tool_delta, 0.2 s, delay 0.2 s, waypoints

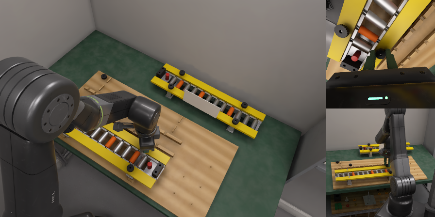R -10 817 367, 0 100 -1, -13 1 99, 24. Base. Camera 905, 5 84 54, 100 -6 0

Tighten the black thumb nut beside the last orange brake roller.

R500500500500500537476 B501500500
